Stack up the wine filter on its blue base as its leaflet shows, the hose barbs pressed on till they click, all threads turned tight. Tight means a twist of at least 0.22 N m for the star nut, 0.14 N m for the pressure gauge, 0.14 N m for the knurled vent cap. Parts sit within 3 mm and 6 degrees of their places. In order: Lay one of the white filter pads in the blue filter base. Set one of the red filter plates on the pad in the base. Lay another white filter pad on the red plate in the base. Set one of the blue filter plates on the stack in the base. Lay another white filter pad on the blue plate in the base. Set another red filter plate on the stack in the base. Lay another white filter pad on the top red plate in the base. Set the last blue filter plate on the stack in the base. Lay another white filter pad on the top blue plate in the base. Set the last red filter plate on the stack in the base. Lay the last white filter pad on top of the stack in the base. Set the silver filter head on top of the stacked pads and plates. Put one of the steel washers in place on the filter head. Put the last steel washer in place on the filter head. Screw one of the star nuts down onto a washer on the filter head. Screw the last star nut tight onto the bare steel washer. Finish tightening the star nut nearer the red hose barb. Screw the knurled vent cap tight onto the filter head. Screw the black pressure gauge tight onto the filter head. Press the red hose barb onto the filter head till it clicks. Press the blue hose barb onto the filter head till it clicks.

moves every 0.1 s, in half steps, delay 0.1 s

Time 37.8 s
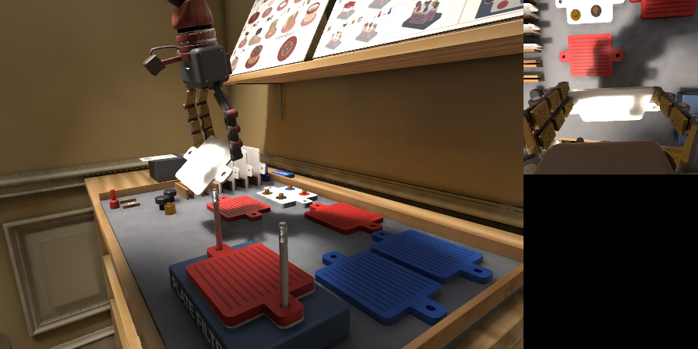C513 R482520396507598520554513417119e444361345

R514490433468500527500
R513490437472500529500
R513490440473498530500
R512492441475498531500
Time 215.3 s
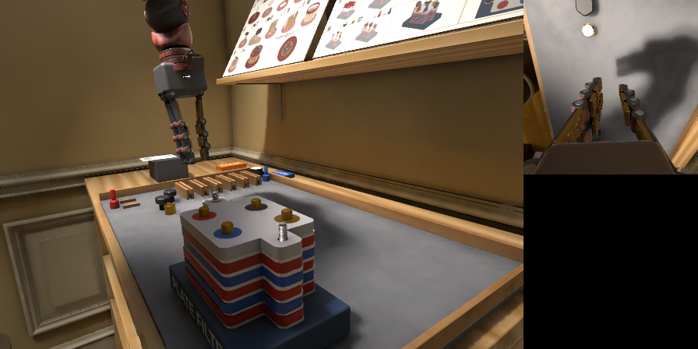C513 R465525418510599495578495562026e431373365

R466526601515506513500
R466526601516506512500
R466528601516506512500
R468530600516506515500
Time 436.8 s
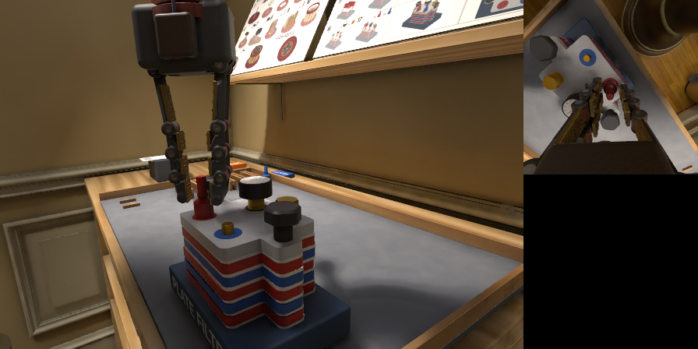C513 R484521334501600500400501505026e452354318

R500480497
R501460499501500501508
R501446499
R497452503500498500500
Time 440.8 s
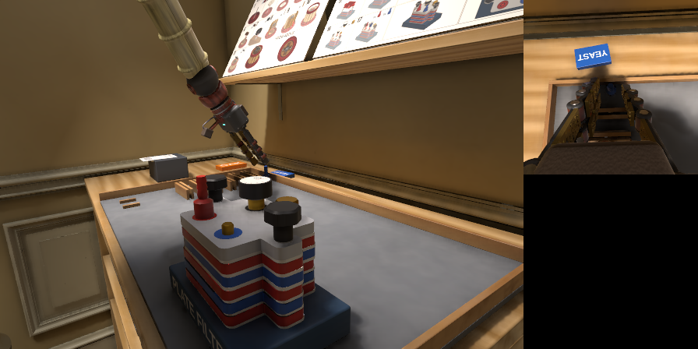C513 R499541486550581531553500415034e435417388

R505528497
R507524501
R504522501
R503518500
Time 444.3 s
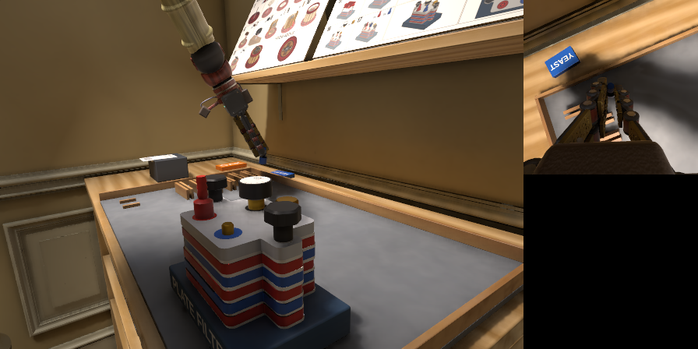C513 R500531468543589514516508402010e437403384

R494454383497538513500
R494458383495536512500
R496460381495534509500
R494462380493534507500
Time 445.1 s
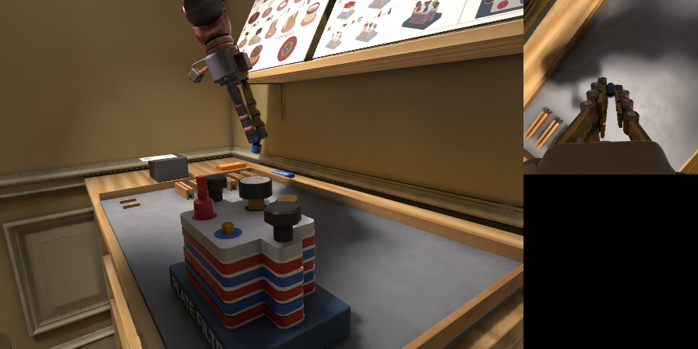C513 R498516421532594493468504405010e439374365

R494472380492532503500
R493474379493530502500
R494476377493532502500
R495476376493532502500
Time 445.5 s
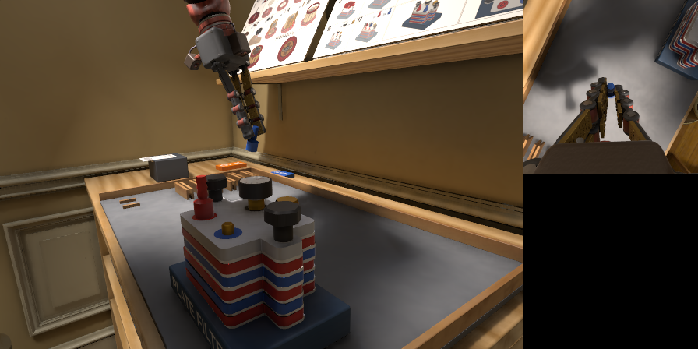C513 R496511397528595483448500414010e439365355

R495478376492532501500
R494482377490532499500
R494484377490534499500
R494486377489534498500
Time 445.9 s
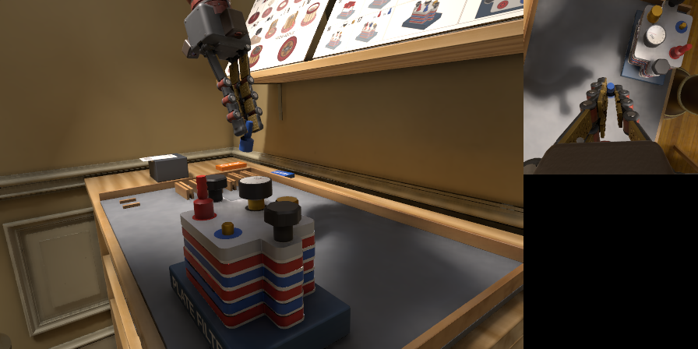C513 R495507369521594472428495430010e440357342

R495488376490536496500
R494492374487538494500
R494496377485542492500
R494504383484544491500
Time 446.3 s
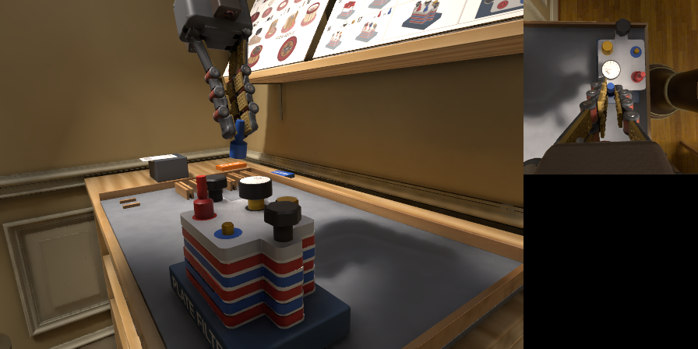C513 R493506348516591462414494449010e441355335

R495512391482546490500
R495524412479546487500e545536510
R496532435481544486500e545546521
R497534458485534487500e540546525
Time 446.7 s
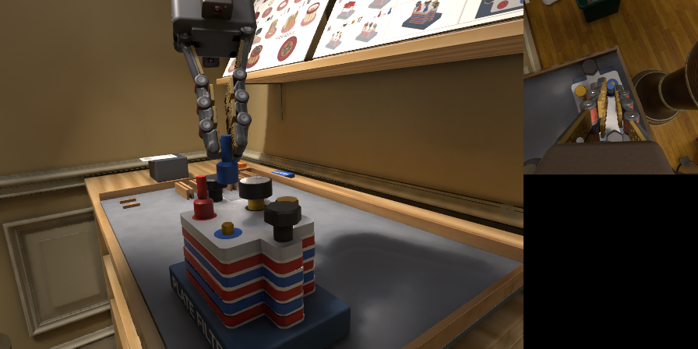C513 R492509328508585447402496479010e447358332

R497530473491522492500
R496514486496510496500
hold
R498496496
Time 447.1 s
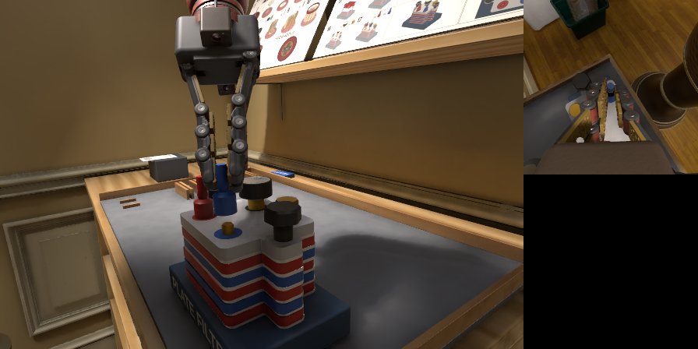C513 R492515324504581441400500494010e452365335

hold
hold
hold
R501500499
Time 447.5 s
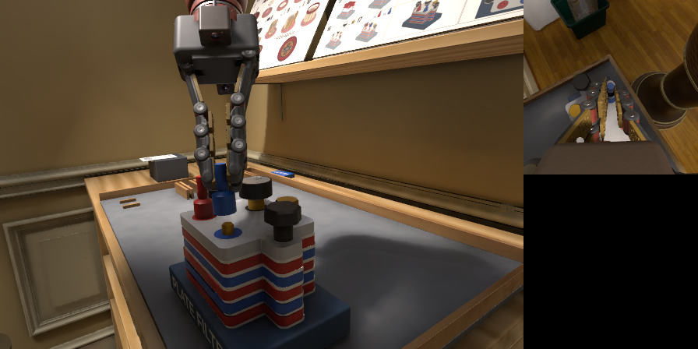C513 R492515324504581441400500493010e453365335

R500500500
hold
hold
hold
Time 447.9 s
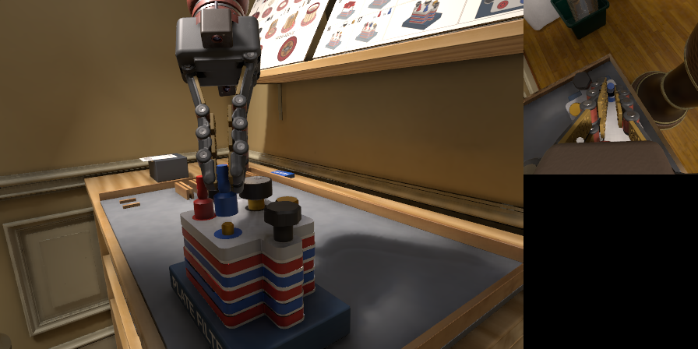C513 R492515324504581441400500493010e453365335

R500500497503500500500
R500504497510500501500
R500508497514500502500
R498508496
R498508496
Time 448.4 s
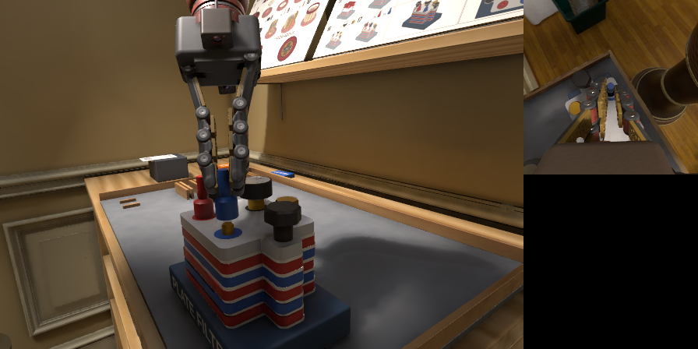C513 R492516324504584446400500493010e453364333

R499508499
R499508499
R499506499
R500508497
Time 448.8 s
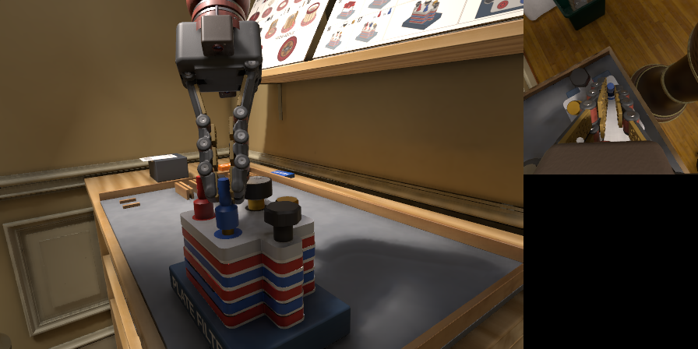C513 R492519324503584447400500493010e454366334

R500508497
R498506496
R500498497
hold
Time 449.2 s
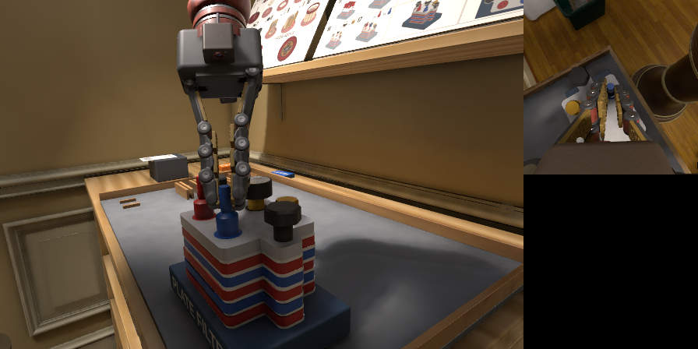C513 R492520324503584446400500493010e454367334

R498498496
hold
hold
hold
R498498496500500500512
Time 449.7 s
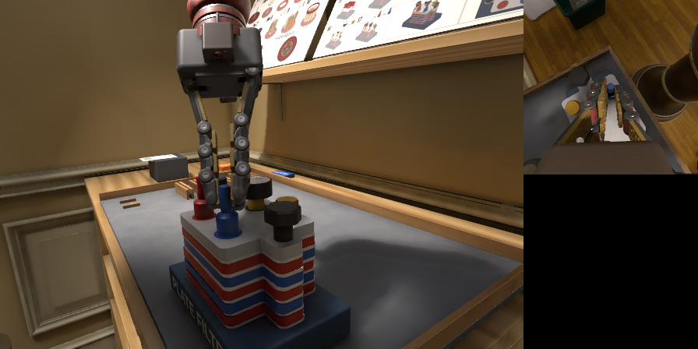C513 R492520324503585447400500493010e454367334

hold
hold
hold
hold
R499496499
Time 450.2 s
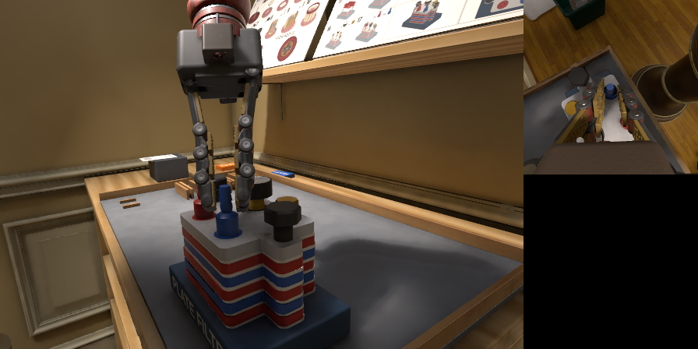C513 R492520324503584447400500493023e454367334

hold
R500496497508500499500
R500498494518500500500
R499498492530500502500
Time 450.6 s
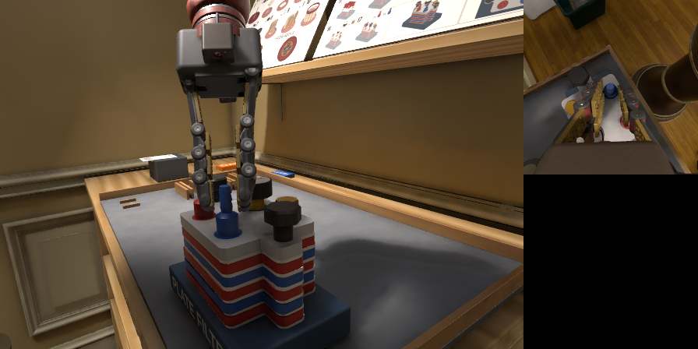C513 R492520324503586450400500493023e454365331

R498498490540500503500
R498496490547500504500
R498496490549502506500
R501496493544502504500
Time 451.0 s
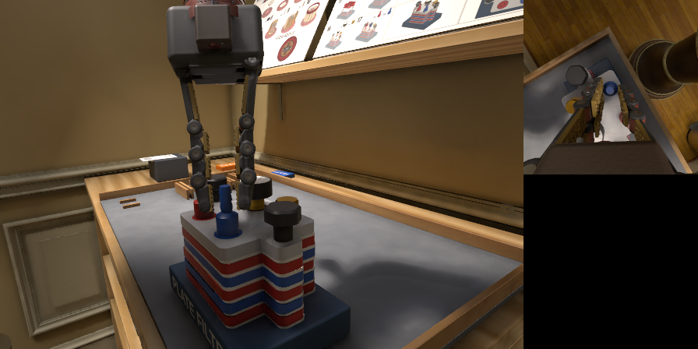C513 R492520322501597476400500493023e454356318

R502496494536500502500
R502496494526500501500
R500496494516500500500
hold
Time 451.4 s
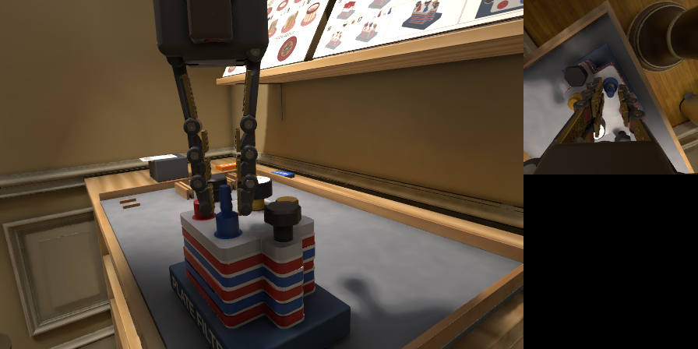C513 R493520322500600497400500493023e457353311

hold
hold
hold
hold
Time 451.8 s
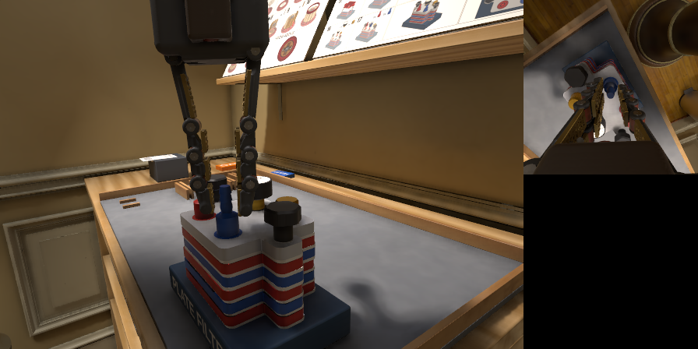C513 R492520321500600500400500493023e457353310

R497498497
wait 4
R498498496500500500484
hold
hold
R500498497
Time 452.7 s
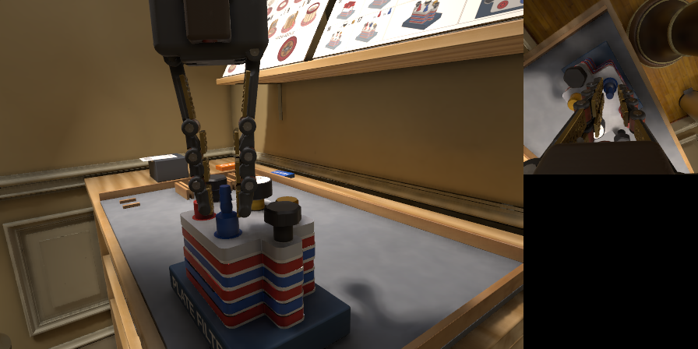C513 R492520321500600500400500493023e457353310

hold
hold
hold
hold
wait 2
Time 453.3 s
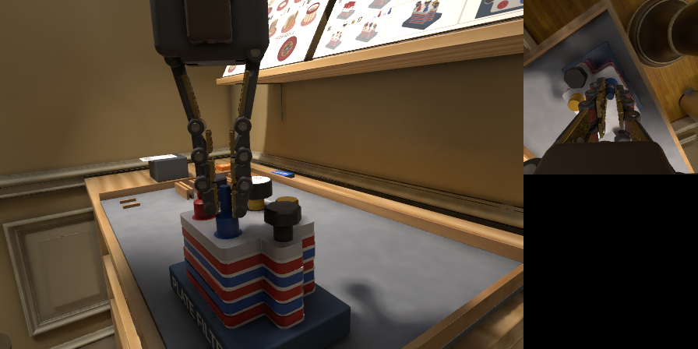C513 R492520321500600500400500493011e457353310

hold
hold
hold
hold
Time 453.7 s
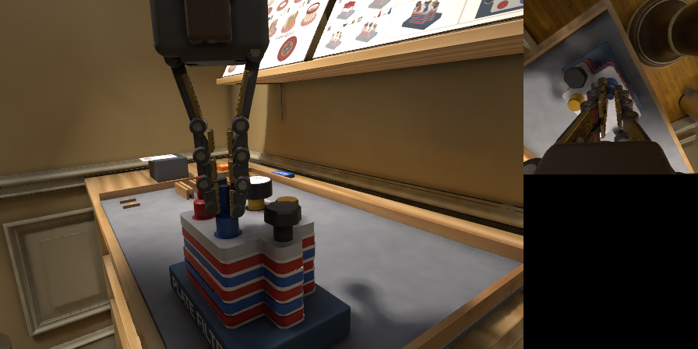C513 R492520321500600500400500493009e457353310

R499504499
R499512499
R497518497
R497522497
R497524497501500501500
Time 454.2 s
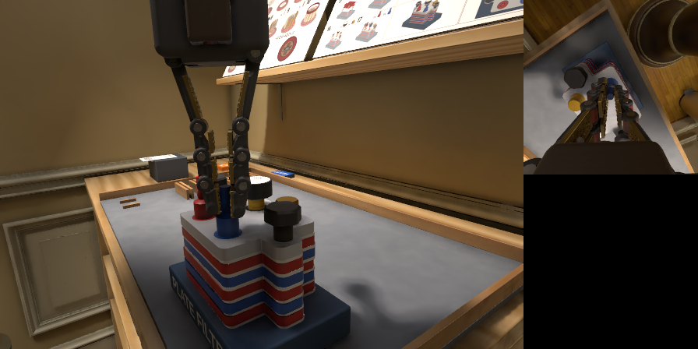C513 R492520321501600500400501493009e458354310

hold
hold
hold
R499510499
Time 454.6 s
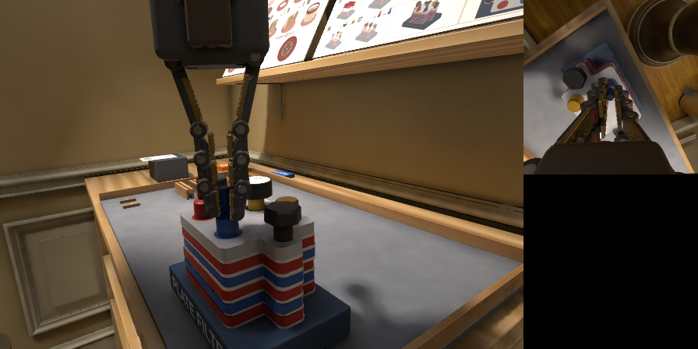C513 R492521321500600500400500493009e458354310

R499500499
R499496499
R499492499
R499490499
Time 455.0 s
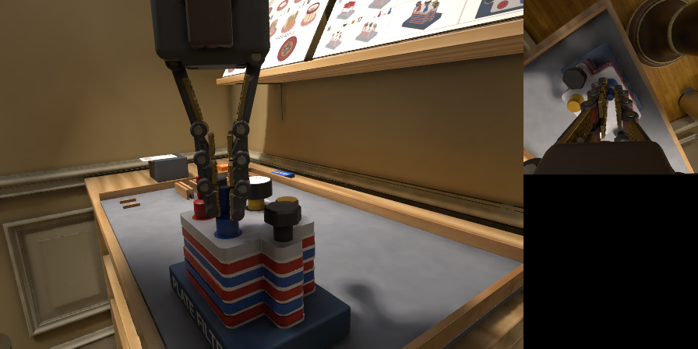C513 R492521321500600500400500493009e458354310

hold
hold
R497496497
hold
hold
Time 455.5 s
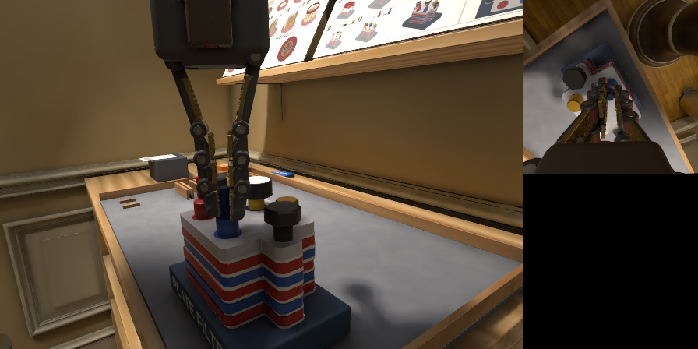C513 R492521321500600500400500493009e458354310

hold
R497496497500500500517
hold
hold
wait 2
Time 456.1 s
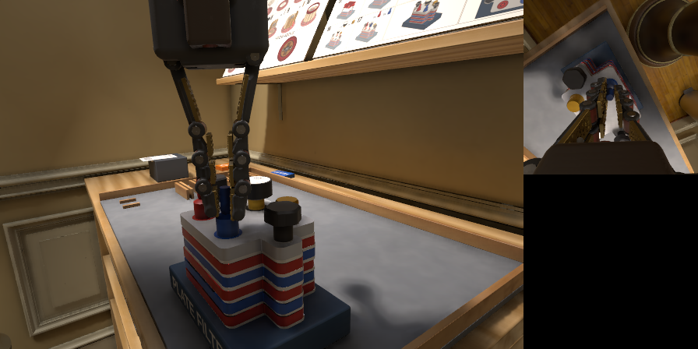C513 R492521321500600500400500493017e458353309

hold
hold
hold
hold
hold
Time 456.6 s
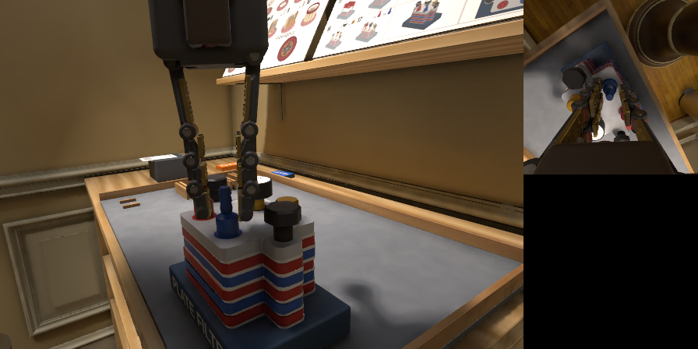C513 R492521321500600500400500493026e458353310

R499474499
R499450499500500500534
R497432497
R491430492
